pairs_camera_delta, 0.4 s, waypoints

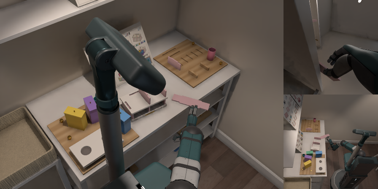R 292 88 1562, 27 -63 73, 3 -75 -66, 24, tips 15 27 124, 21 66 125, 4 66 125. Base. Camera 1980, 0 -69 -73

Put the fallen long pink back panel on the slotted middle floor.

position x=+12 y=-29 z=+26 rotation rx=-0.2 ry=+0.0 rz=+0.0 grip=-1 thumb thumb_x=+0 thumb_y=+0 thumb_z=+0 index index_x=+0 index_y=+0 index_z=+0 middle middle_x=+0 middle_y=+0 middle_z=-1 | base forward=+0 left=+0 turn_left=+0.0
